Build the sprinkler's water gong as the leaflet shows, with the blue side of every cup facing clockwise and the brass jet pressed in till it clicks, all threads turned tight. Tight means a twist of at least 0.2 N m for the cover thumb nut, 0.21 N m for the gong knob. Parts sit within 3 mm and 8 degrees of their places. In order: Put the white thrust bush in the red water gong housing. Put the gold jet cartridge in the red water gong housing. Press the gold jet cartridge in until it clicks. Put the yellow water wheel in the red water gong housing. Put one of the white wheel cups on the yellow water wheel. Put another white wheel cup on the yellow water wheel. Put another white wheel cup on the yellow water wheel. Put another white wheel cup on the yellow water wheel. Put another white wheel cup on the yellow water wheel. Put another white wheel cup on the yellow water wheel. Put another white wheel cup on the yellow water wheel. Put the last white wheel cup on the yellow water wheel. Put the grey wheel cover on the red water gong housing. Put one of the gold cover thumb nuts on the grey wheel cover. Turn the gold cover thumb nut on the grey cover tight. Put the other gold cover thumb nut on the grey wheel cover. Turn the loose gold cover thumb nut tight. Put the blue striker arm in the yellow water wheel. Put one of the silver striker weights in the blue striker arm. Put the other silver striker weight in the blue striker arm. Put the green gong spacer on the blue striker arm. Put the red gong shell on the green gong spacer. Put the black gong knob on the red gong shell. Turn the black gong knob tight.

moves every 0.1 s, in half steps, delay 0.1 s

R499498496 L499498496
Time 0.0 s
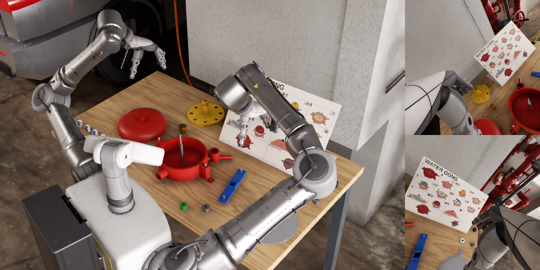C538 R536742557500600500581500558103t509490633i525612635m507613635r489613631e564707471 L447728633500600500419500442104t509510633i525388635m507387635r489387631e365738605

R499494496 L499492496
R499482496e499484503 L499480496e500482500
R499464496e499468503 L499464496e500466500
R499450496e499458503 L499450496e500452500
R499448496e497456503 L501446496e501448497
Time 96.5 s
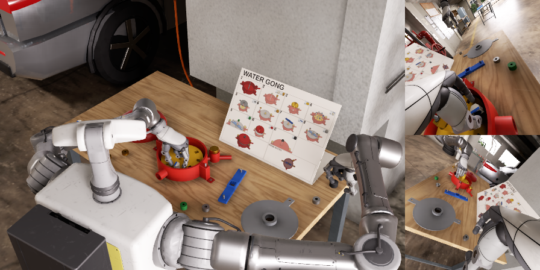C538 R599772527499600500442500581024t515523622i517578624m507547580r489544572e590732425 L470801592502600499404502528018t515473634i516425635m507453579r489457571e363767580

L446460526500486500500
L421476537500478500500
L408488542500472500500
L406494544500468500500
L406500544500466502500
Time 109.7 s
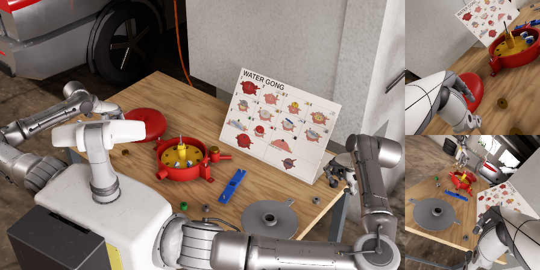C538 R598772527499600500442499581024t515523622i517578624m507547580r489544572e590732425 L406795636502600500417501445018t515473635i517425635m507453580r489456571e324753560

L411510561500470502500
L413510559502474502500
L428508550502480502500
L447506536502486502500
L472502520
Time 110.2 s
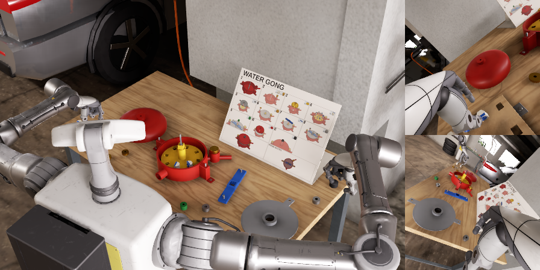C538 R598772527500600500442500581024t515523622i517578624m507547580r489544572e590732426 L384798652501600500432500426018t515473635i517425635m507453580r489456571e322751558

L492498505
hold
L500498496
hold
hold
L509508491
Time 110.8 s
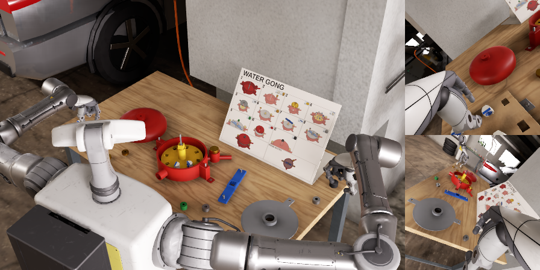C538 R598772527500600500442500581024t515523622i517578624m507547580r489544572e590732426 L381798653500600500434500425018t515473635i517425635m507453580r489456571e322751558

L517518483
L515530485
L507536491500500502500
L502532494
L500522496500500500500
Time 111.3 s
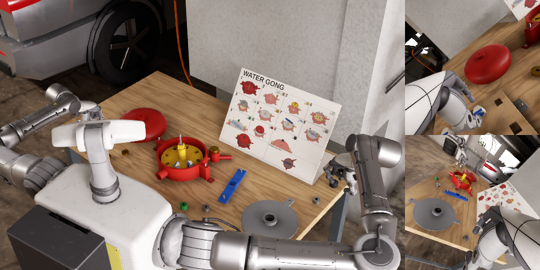C538 R598772527500600500442500581024t515523622i517578624m507547580r489544572e590732426 L384804651500600500434500425018t515473635i517425635m507453580r489456571e322755557

L500512496
hold
hold
hold
Lt501495500i500504500
Lt501493500i500505500
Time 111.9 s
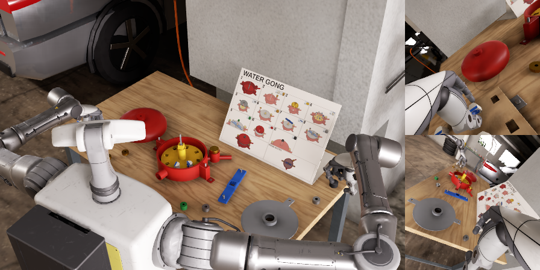C538 R598772527500600500442500581024t515523622i517578624m507547580r489544572e590732426 L384808651500600500434500425018t515473635i517425635m507453580r489456571e323757557

Li500505500
Lt501494500i500505500
Lt501495500i500505500
Lt501495500i500506500
Lt501495500i500506500
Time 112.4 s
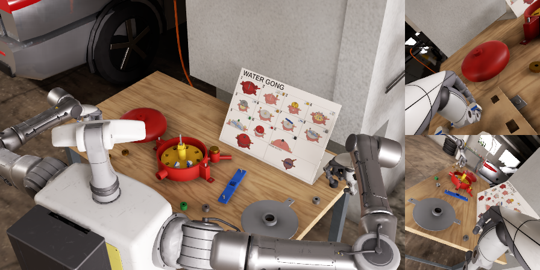C538 R598772527500600500442500581024t515523622i517578624m507547580r489544572e590732426 L384808651500600500434500425005t516464635i517433636m507453580r489456571e323757557

Lt500496499i500504499
Lt501494498i501505498m500500497r500500497
hold
L500492498m500500496r500500497
L500482498t500495498m500500497r500500497
L504468494500504500500t500495498m500500497
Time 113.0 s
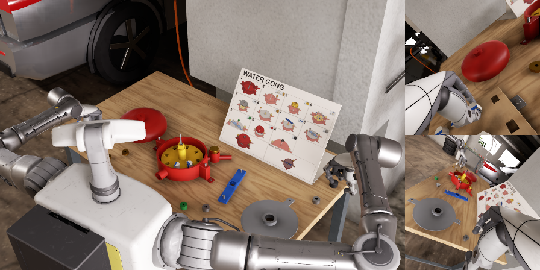C538 R598772527500600500442500581024t515523622i517578624m507547580r489544572e590732426 L384807651500600500434500425003t516463635i517434636m507453577r489456568e323756557

L515452487500510500500t500495498m500500497r500499498
L534446473500522500500
L558452457500536500500
L575460446500548500500
L581466443498554500500
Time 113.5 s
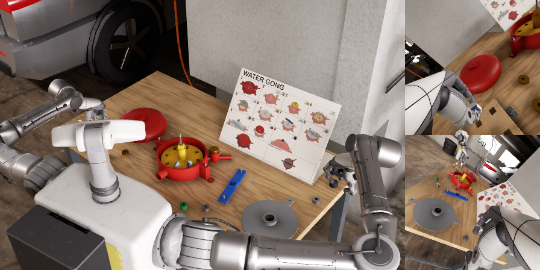C538 R598772527500600500442500581024t515523622i517578624m507547580r489544572e590732426 L392796645499600500422500437003t516463634i517435636m507453573r489455565e322751558

L583474443498560498500
L579480444498562498500
L577482444498562498500
L575484446500562500500
L575488448500564500500
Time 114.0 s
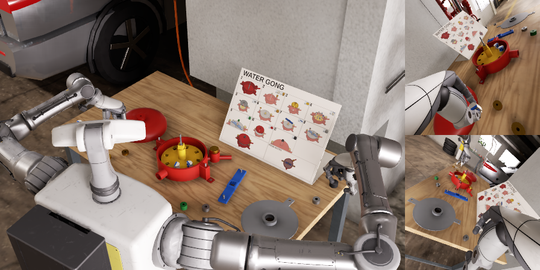C538 R598772527500600500442500581024t515523622i517578624m507547580r489544572e590732426 L414790631500600500401500487003t516463634i517435636m507453573r489455565e330751566

L575490448498564498500
L575490446498562498500
L577492446498562500500
L581496443498562500500
L583498441498560500500
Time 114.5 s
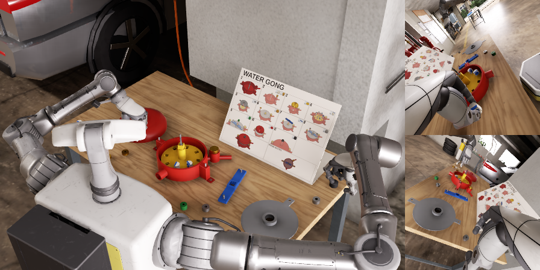C538 R598772527500600500442500581024t515523622i517578624m507547580r489544572e590732425 L434788617500600500410500544003t516463634i517435636m507453573r489455565e347756577

L583502441500558500500
L583506441500552500500
L573520446500542500500
L554538460498530500500
L530542476498518500500
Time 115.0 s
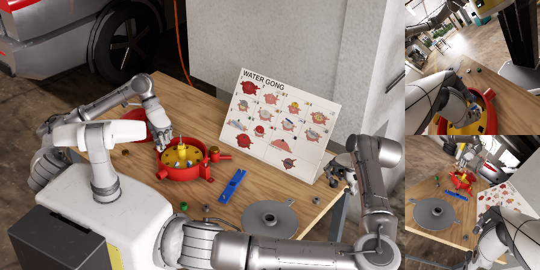C538 R599772527500600500442500581024t515523622i517578624m507547580r489544572e590732425 L456790602500600500443499582003t516463634i517435636m507453573r489455565e371760585

L511534489
L500520496
L496508500
hold
hold
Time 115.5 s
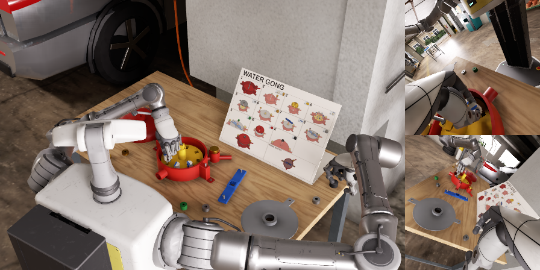C538 R598772527500600500442500581024t515523622i517578624m507547580r489544572e590732425 L461798599500600499450500587003t516463634i517435636m507453573r489455565e376765585

hold
L494500501497502494500
L490504503493502489500
L492510501493502491500
L496514500
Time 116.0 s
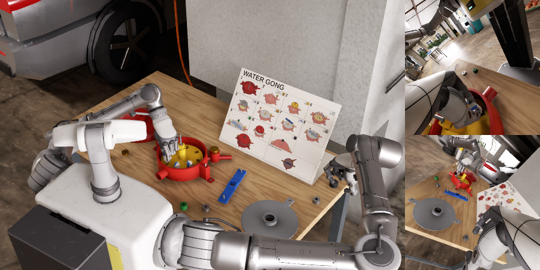C538 R599772527499600500442499581024t515523622i517578624m507547580r489544572e590732425 L460799599504600496451505587003t516463634i517435636m507453573r489455565e375766584

L498514500
L498512498
L498508498
hold
hold
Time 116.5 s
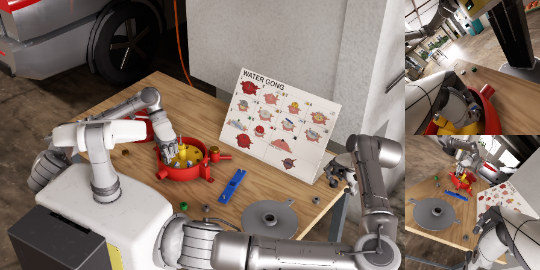C538 R599772527499600500442500581024t515523622i517578624m507547580r489544572e590732425 L460802599505600495452507587003t516463634i517435636m507453573r489455565e374768583

hold
L498504500
L500508498500496500500
L503504490500482500500
L507500483500466500500
L514498477500452500500
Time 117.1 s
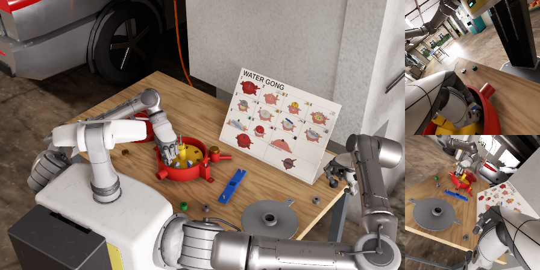C538 R599772527499600500442500581024t515523622i517578624m507547580r489544572e590732425 L461803598505600496446506584003t516463634i517435636m507453573r489455565e373769582

L520498476500442500500
L524498476500438498500
L526498480500440498500
L523498486500448498500
L519498490500456498500
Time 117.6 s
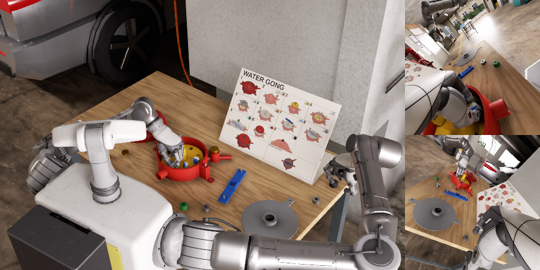C538 R598772527499600500442499581024t515523622i517578624m507547580r489544572e590732425 L466803593506600498412506547003t516463634i517435636m507453573r489455565e364774577

L511498493500474498500
hold
hold
hold
hold
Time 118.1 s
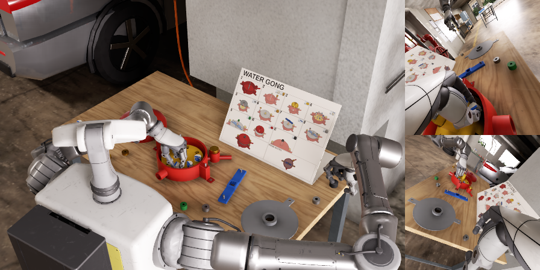C538 R599772527499600500442500581024t515523622i517578624m507547580r489544572e590732425 L469803592507600500404507527003t516463634i517435636m507453573r489455565e363777575

hold
L498500500
hold
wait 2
Lt500498500i500503499
Lt500499500i500501500
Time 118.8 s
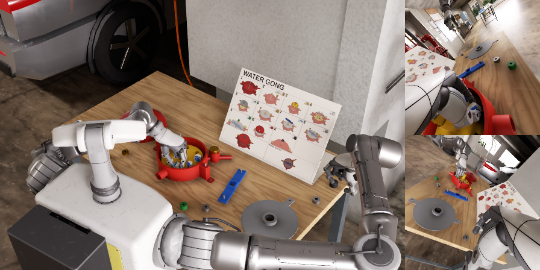C538 R599772527499600500442500581024t515523622i517578624m507547580r489544572e590732425 L469803592507600500404507527003t516463634i517435636m507453573r489455565e363777575

Lt500501500i500499500
hold
Lt500501500i500499500
Lt500501500i500498500
Lt499505500i499495500
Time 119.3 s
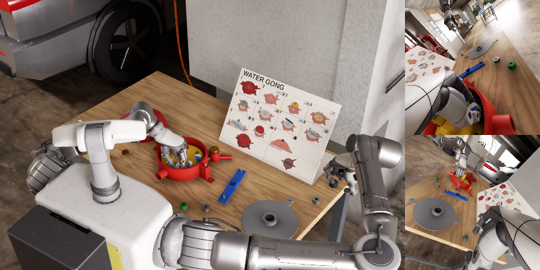C538 R599772527499600500442500581024t515523622i517578624m507547580r489544572e590732425 L469803592507600500404507527006t516465634i517433636m507453573r489455565e363777575

Lt499508500i500492500m500500502r500501503
Li500494500m500501504r500501504
Li500497500r500501504
Lm500501503r500500503
Lt500501500m500500502r500500502
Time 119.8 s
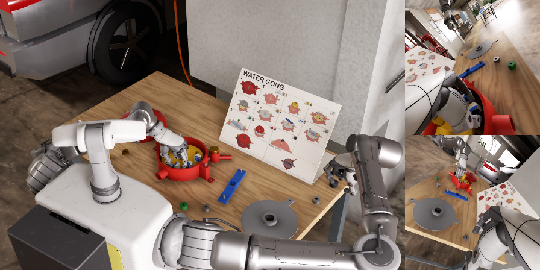C538 R599772527499600500442500581024t515523622i517578624m507547580r489544572e590732425 L469803592507600500404507527017t515473634i517426636m507454577r489456570e363777575

L496494498m500500502
L496484498m500499502
L492470503500498500500
L483456509500496500500
L462456519500490500500
L433468533500484500500
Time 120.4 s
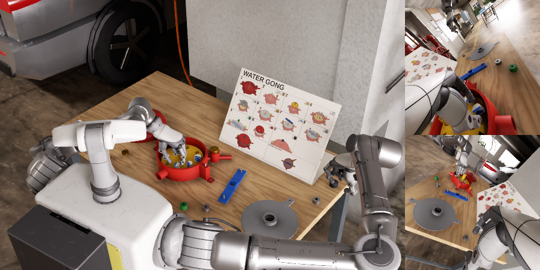C538 R599772527499600500442500581024t515523622i517578624m507547580r489544572e590732425 L468798593507600500404507526018t515473634i517425636m507453580r489456571e361774576

L412482543500478502500
L406492546500474502500e432480472
L408496548500472502500e435486466
L410498547500468502500
L410500547500466502500
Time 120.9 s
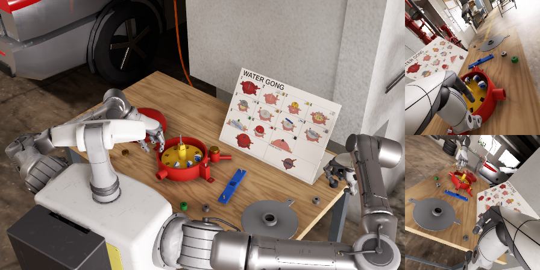C538 R598772527499600500442499581024t515523622i517578624m507547580r489544572e590732425 L446793604506600501400506505018t515473634i517425636m507453580r489456571e343768569

L410502547500466504500
L408504546500464504500
L408504546500462502500
L408506546500464502500
L410506547498464504500
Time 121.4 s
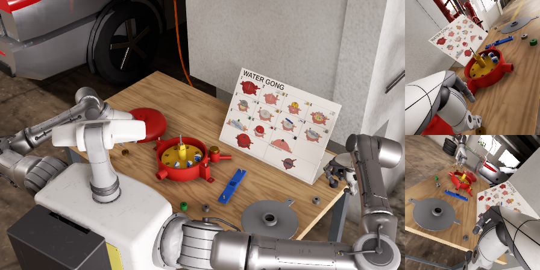C538 R598772527499600500442499581024t515523622i517578624m507547580r489544572e590732425 L421794617504600502404504472018t515473634i517425636m507453580r489456571e327762558

L410506547500464504500
L410506547500466502500e476496474
L410506547500466502500
L412508547500468502500
L412508547500472502500
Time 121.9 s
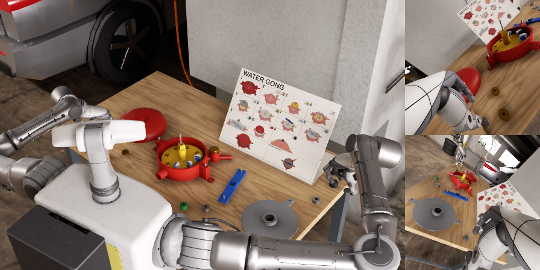C538 R598772527499600500442500581024t515523622i517578624m507547580r489544572e590732426 L396796630502600501419502442018t515473634i517425636m507453580r489456571e318759550

L410508547500476502500
L420508539500480502500
L437506531500486502500
L460502521500492502500
L483498509500496502500
